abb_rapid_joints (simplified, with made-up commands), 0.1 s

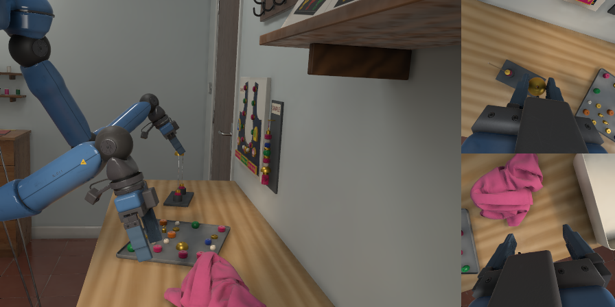R joints 2 10 114 1 -104 -2, 540 -230 164, 34 0 -94, 0 -100 0, 94. L joints 55 26 97 21 -94 -31, 476 646 225, 55 16 -82, 29 -96 1, 36. Torso joints 712. Camera 720 -1113 515, -2 99 -16, 100 3 5
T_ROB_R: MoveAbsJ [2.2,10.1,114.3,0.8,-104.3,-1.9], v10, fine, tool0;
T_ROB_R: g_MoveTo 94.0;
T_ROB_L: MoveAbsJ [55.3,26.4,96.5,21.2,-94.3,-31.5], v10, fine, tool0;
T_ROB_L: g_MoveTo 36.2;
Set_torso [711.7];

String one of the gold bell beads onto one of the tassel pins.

T_ROB_L: MoveAbsJ [55.3,25.4,95.2,21.1,-92.2,-32.3], v80, fine, tool0;
T_ROB_L: g_MoveTo 26.2;
